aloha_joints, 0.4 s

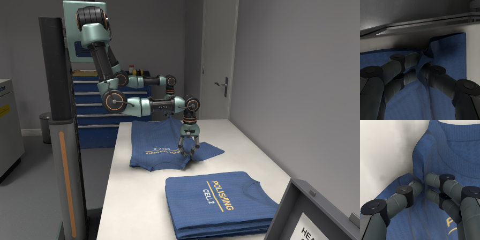R joints 7 14 85 14 -92 -163, 456 -331 50, 0 0 -100, -95 31 0, 2, tips 0 -6 146, 12 13 147, -12 13 147. L joints 16 4 75 3 -91 162, 505 269 53, 0 1 -100, 96 -28 0, 0, tips 0 8 146, 12 -8 147, -12 -9 146. Torso joints 861. Base. Camera 124 -1366 559, 25 92 -31, 97 -26 2
[0.279, 0.069, 1.314, 0.058, -1.591, 2.836, 0.00, 0.000, 0.008, 0.146, 0.012, -0.008, 0.147, -0.012, -0.009, 0.146, 0.121, 0.245, 1.479, 0.241, -1.599, -2.844, 0.02, 0.000, -0.006, 0.146, 0.012, 0.013, 0.147, -0.012, 0.013, 0.147, 0.861, 0.000, 0.000, 0.000]

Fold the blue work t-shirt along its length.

[0.259, 0.072, 1.371, 0.063, -1.622, 2.834, 0.00, 0.000, -0.022, 0.128, 0.012, 0.015, 0.135, -0.012, 0.013, 0.135, 0.103, 0.253, 1.531, 0.249, -1.625, -2.832, 0.00, 0.000, 0.024, 0.127, 0.012, -0.011, 0.136, -0.012, -0.011, 0.136, 0.861, 0.000, 0.000, 0.000]
